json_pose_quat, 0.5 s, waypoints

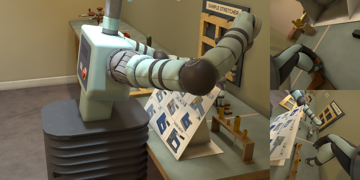R 428 -281 323, -1 0 -100, 50 87 0, 44, tips 13 11 105, 17 67 105, 3 68 105. L 583 31 22, 3 -4 -100, 27 96 -3, 16, tips 13 -26 104, 17 -55 105, 4 -54 105. Base. Camera -216 -1226 693, 27 89 -37, 96 -29 0
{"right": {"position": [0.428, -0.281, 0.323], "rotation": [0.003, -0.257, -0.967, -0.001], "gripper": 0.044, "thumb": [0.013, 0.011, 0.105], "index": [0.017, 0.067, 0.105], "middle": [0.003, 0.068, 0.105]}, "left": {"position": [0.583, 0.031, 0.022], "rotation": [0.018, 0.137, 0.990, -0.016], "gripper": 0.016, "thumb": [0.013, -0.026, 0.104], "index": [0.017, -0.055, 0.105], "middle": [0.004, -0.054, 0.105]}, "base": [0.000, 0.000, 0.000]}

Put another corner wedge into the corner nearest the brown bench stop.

{"right": {"position": [0.428, -0.281, 0.322], "gripper": 0.045, "index": [0.017, 0.068, 0.105]}, "left": {"position": [0.584, 0.031, 0.024], "rotation": [-0.015, 0.136, 0.990, -0.011], "gripper": 0.001, "thumb": [0.015, -0.046, 0.097], "index": [0.017, -0.042, 0.101], "middle": [0.004, -0.046, 0.102]}}
